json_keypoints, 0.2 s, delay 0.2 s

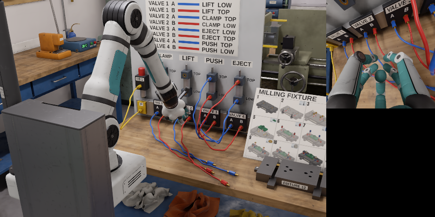R 655 25 123, 64 13 -76, -71 -28 -65, 24, tips 0 -24 147, 23 -7 147, 8 12 147, 12 -17 93, -14 -4 146. Base. Camera -719 -664 799, 81 45 -38, 47 -88 -3
{"arm": {"points": [577.9, 8.9, 213.9, 670.3, 30.7, 137.4, 639.4, 18.6, 109.0], "thumb": [0.0, -24.3, 146.6], "index": [23.2, -7.4, 147.0], "middle": [8.0, 11.8, 147.0], "ring": [12.4, -17.1, 93.1], "little": [-14.0, -4.0, 146.3]}, "base": [0.0, 0.0, 0.000]}

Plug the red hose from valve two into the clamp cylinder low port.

{"arm": {"points": [525.2, 4.3, 228.9, 610.4, 6.6, 141.5, 573.8, 1.7, 116.9], "thumb": [0.0, -24.5, 146.6], "index": [23.4, -7.4, 147.1], "middle": [8.0, 11.6, 147.1], "ring": [12.0, -16.7, 94.0], "little": [-13.8, -4.1, 146.3]}, "base": [-0.1, 0.0, 0.000]}
